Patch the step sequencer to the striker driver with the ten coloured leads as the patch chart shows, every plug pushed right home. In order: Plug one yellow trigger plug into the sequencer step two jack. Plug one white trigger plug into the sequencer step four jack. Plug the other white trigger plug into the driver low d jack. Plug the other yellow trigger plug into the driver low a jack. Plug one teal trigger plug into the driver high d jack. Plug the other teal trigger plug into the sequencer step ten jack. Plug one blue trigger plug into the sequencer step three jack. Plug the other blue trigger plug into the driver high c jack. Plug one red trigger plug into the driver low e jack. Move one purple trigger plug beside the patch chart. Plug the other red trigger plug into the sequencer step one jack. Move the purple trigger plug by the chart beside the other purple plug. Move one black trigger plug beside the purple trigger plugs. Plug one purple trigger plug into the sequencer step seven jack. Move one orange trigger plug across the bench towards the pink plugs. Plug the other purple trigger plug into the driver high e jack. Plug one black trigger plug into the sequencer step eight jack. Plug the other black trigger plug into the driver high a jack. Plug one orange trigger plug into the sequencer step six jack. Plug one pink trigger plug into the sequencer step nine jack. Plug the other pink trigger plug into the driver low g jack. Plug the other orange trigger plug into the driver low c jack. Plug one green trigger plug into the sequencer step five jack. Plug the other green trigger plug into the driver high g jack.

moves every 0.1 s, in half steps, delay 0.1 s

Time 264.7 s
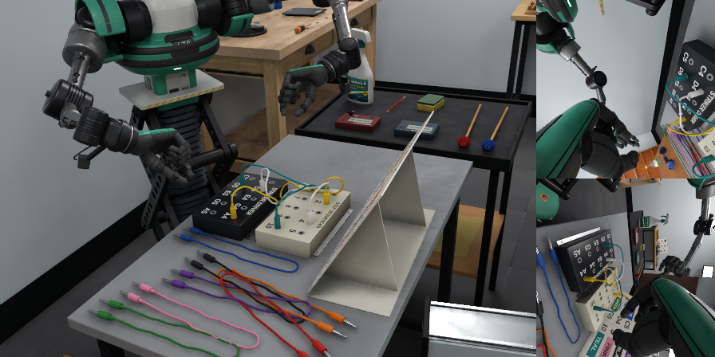C528 R447633521567571477532500595008t515530624i516563625m506544574r490540566l479539560e372609579 L507624583463545419591501459008t515470624i515437625m506457574r490460566l478461559e537569686

L518482534497532502500
L510492518499518503500
hold
hold
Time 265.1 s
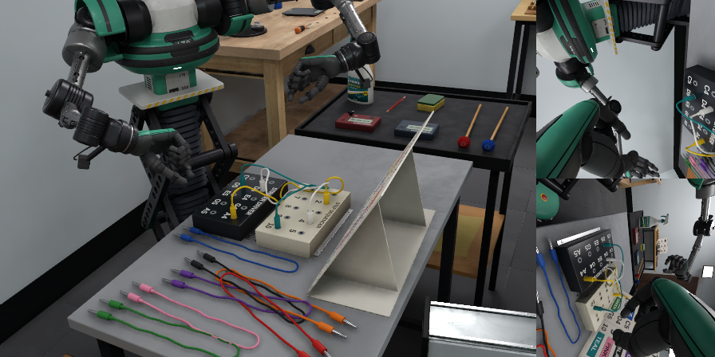C528 R447633521567571477532500595008t515530624i516563625m506544574r490540566l479539560e372609579 L511620591443542429578501438008t515470624i515437625m506457574r490460566l478461559e536570683

hold
hold
B500496505
B501490514
B502482525
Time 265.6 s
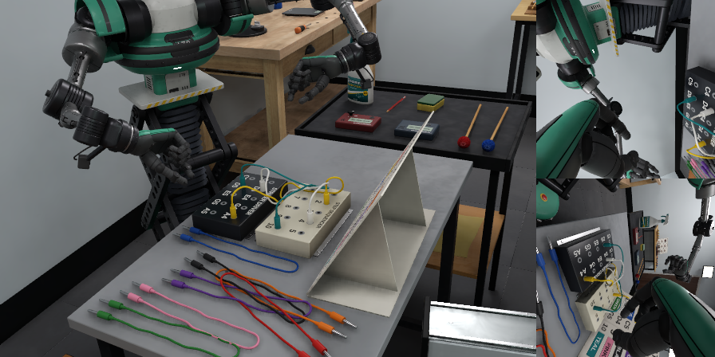C528 R448633521567571478532500595008t515530624i516563625m506544574r490540566l479539560e372609579 L511620592443543430578502438008t515470624i515437625m506457574r490460566l478461559e535570683

B503475534
B504468544
B505462553
B506456561
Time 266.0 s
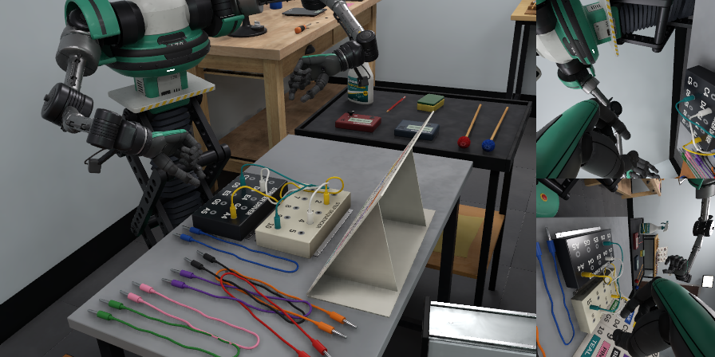C528 R455633518569571484523500597008t515530624i516563625m506544574r490540566l479539560e374609569 L512620594450543425584502445008t515470624i515437625m506457574r490460566l478461559e528570687

B508451568
B509446574
B509443579
B509441582
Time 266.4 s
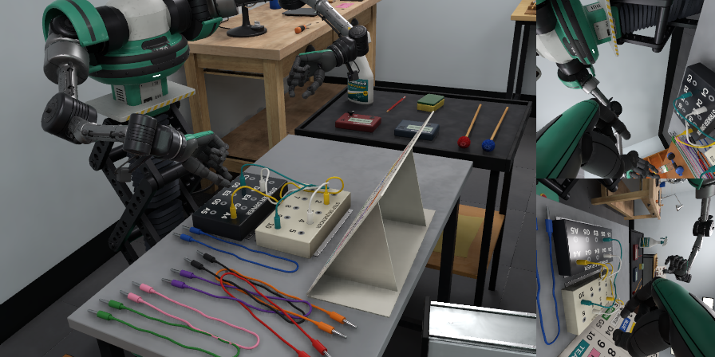C528 R474633514571571499501500600008t515530624i516563625m506544574r490540566l479539560e386609543 L512620601467543416594502465008t515470624i515437625m506457574r490460566l478461559e505570696

B510440584
B510439585
B510440584
B510441582
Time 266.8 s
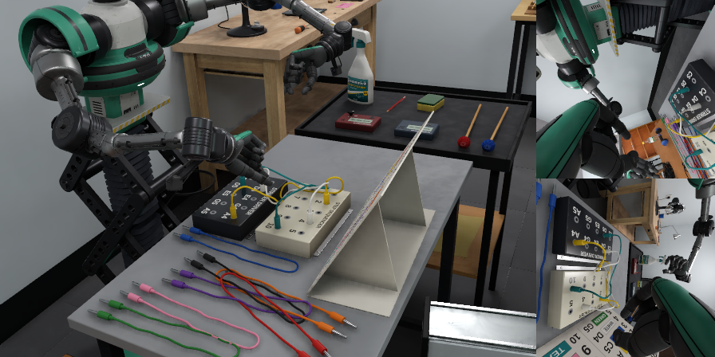C528 R495633515569571517477500597008t515530624i516563625m506544574r490540566l479539560e403609521 L511620608489543410599502488008t515470624i515437625m506457574r490460566l478461559e481570698

B509443578
B508447574
B507452567
B506457560
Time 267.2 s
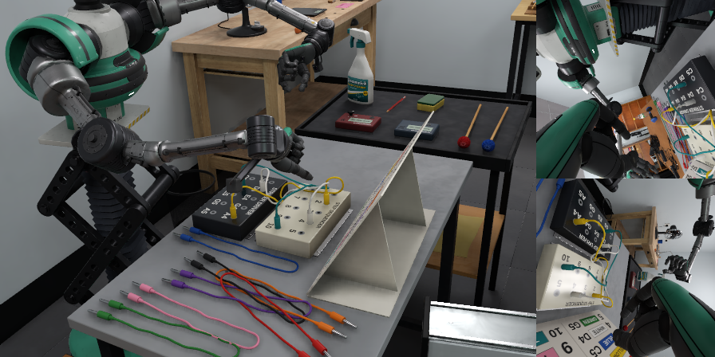C528 R511633518564571530458500591008t515530624i516563625m506544574r490540566l479539560e417609509 L509620613507543410600502508008t515470624i515437625m506457574r490460566l478461559e465570697

B505462552
B504468544
B503475534
B502483523
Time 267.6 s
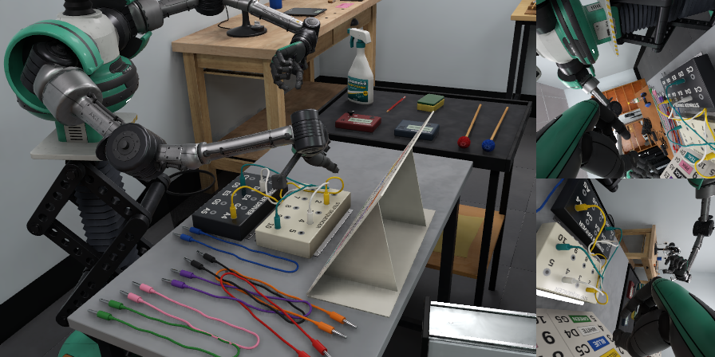C528 R524633524559571539445500583008t515530624i516563625m506544574r490540566l479539560e432609500 L507620617520543412597502523008t515470624i515437625m506457574r490460566l478461559e450570693

B501491512
hold
hold
hold
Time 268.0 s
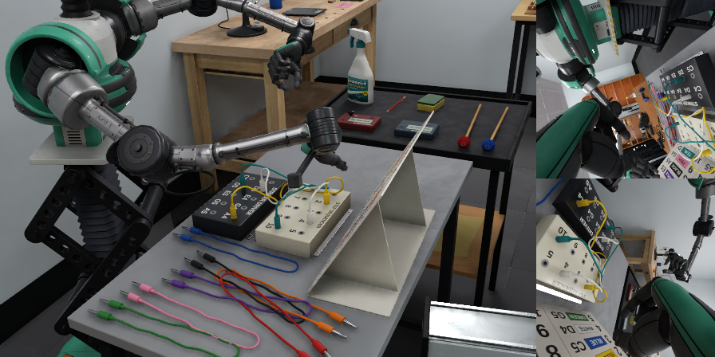C528 R528633525557571542441500581008t515530624i516563625m506544574r490540566l479539560e437609498 L507620618524543413596502528008t515470624i515437625m506457574r490460566l478461559e446570691

hold
L499498498502500499500
hold
hold
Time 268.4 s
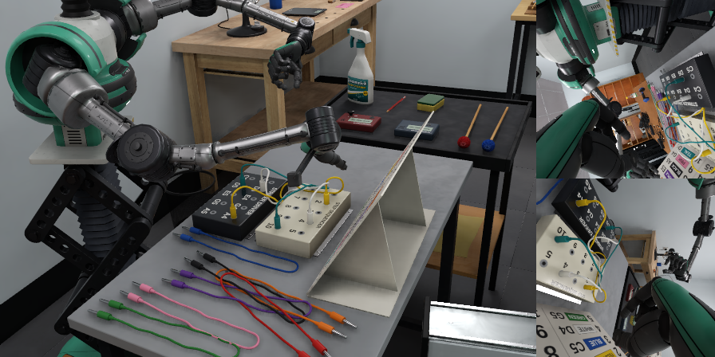C528 R527633525557571542441500581008t515530624i516563625m506544574r490540566l479539560e436609497 L507620618525543413596501528008t515470624i515437625m506457574r490460566l478461559e446570691

hold
R485510503496508505500
R467524505492516510500
R442540508490528517500
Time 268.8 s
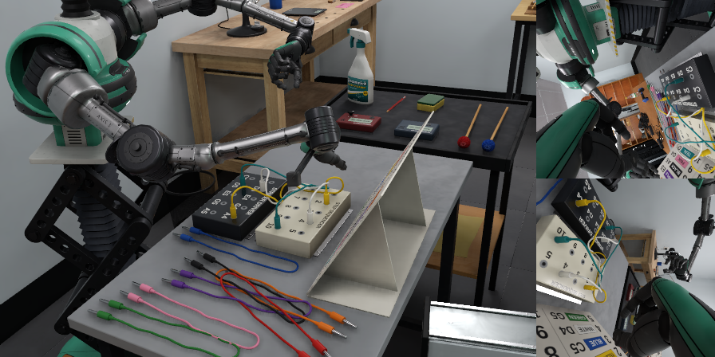C528 R527634526557572540443500582008t515530624i516563625m506544574r490540566l479539560e435610497 L507620618525543413596501528008t515470624i515437625m506457574r490460566l478461559e446570691

R423546511487536523500
R406540516488540528500
R399528518489538527500
R396520518494538526500
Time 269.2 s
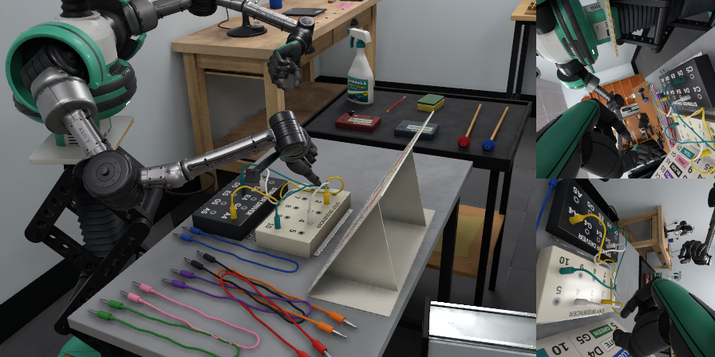C528 R512643527552583520464500593008t515530624i516563625m506544574r490540566l479539560e418618487 L506620618524543413596501528008t515470624i515437625m506457574r490460566l478461559e446570691

R395516516495536528500
R394514515498536528500
R395516513498536528500
R395516513500538529500
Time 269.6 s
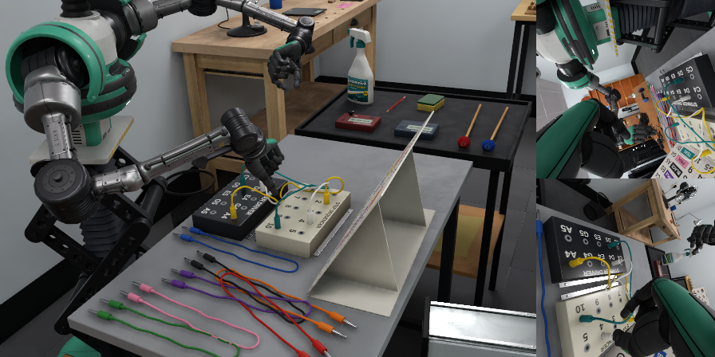C528 R490647530539592504490500600008t515530624i516563625m506544574r490540566l479539560e400615477 L506620618524543413596501528008t515470624i515437625m506457574r490460566l478461559e446570691

R395516513502538528500
R395516516503536529500e423466480
R398522514505534528500e421502501
R410540511506534527500
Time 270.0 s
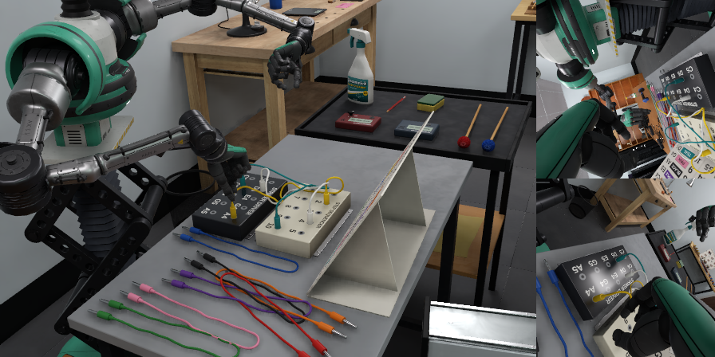C528 R468651533520598496517500599008t515530624i516563625m506544574r490540566l479539560e384605470 L506619618524543413596501528008t515470624i515437625m506457574r490460566l478461559e446570691

R422560507507532524500
R435578504507528522500
R443584502506526520500
R456570503505520514500
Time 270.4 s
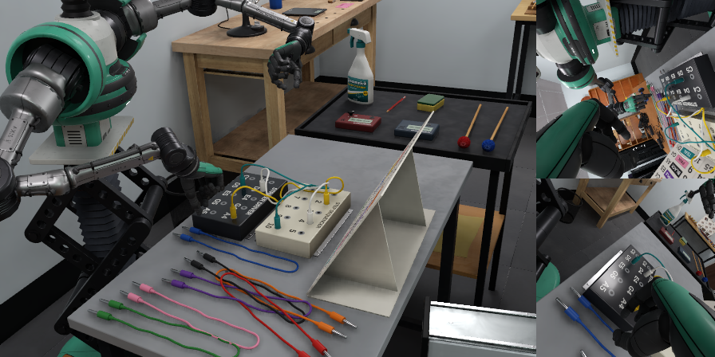C528 R450662535503600499539499592008t515530624i516563625m506544574r490540566l479539560e368611475 L506619618525543413596501528008t515470624i515437625m506457574r490460566l478461559e446570691

R471548503504514509500
R486524500
R496508501499502503500
hold
